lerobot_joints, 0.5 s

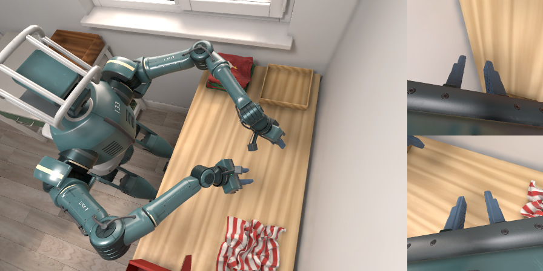R joints 107 17 -117 88 -110 34 50, 601 32 188, 58 41 -70, 61 -79 5, 33. L joints 99 29 -100 71 -104 67 -65, 671 185 206, 50 4 -86, -81 37 -45, 33. Torso joints 357. Base. Camera 652 -199 1045, -28 35 -89, 92 37 -14
{"right_j1.pos": 107.3, "right_j2.pos": 16.6, "right_j3.pos": -116.8, "right_j4.pos": 88.4, "right_j5.pos": -109.6, "right_j6.pos": 34.5, "right_j7.pos": 50.3, "right_grip.pos": 30, "left_j1.pos": 99.4, "left_j2.pos": 28.7, "left_j3.pos": -99.9, "left_j4.pos": 71.0, "left_j5.pos": -103.7, "left_j6.pos": 67.4, "left_j7.pos": -64.7, "left_grip.pos": 30, "t1.pos": 356.6, "forward.pos": 0.0, "left.pos": 0.0, "turn_left.pos": 0.0}

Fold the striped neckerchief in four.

{"right_j1.pos": 107.3, "right_j2.pos": 16.6, "right_j3.pos": -116.8, "right_j4.pos": 88.3, "right_j5.pos": -109.6, "right_j6.pos": 34.6, "right_j7.pos": 50.4, "right_grip.pos": 30, "left_j1.pos": 99.5, "left_j2.pos": 28.8, "left_j3.pos": -99.9, "left_j4.pos": 71.2, "left_j5.pos": -103.8, "left_j6.pos": 67.5, "left_j7.pos": -64.6, "left_grip.pos": 30, "t1.pos": 356.6, "forward.pos": 1.2, "left.pos": -1.9, "turn_left.pos": -3.6}
